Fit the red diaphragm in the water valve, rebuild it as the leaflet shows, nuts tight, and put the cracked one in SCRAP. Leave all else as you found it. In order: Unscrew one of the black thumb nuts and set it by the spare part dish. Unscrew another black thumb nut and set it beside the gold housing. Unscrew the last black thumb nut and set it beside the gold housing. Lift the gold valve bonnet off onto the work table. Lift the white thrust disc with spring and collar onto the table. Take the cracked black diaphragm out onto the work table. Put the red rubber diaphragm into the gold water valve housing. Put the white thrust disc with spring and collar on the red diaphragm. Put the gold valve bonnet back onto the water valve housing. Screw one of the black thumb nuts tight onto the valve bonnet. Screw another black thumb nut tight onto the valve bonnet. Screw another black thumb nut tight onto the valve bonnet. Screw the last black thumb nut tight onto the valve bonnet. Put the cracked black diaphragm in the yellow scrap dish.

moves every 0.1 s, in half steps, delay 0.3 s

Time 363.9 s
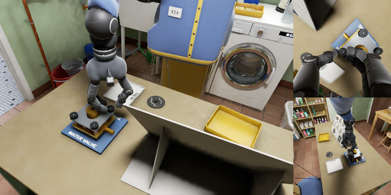C541 R475610369500600500404500470026t500475676i515523678m485523678e422467448

Rm500501500
hold
R503500500t500508500i500495500m500495500
R503504500t500510500e483518493
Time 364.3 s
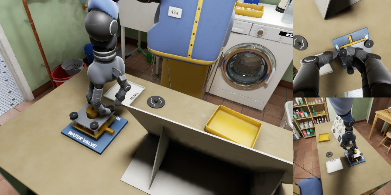C541 R475611369500600500421500439025t500475676i515523678m485522678e424466448

R503506500t500505500i500495500e480524492
R501504502i500495500m500499500e487516495
Rt500503498i500498499m500498499e495508496
Rt500509497i500496498m500495498
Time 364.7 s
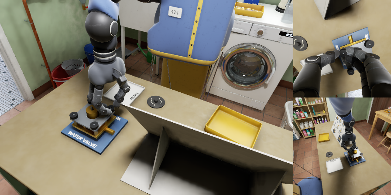C541 R475612369500600500420500439016t500482677i515520678m485519678e423467448

R503502500500522500500t500513496i500493497m500492498
R503502500500562500500t500513495i500492497m500492497
R502502499500590500500m500491497e477528495
R502502499500600500500t500511496
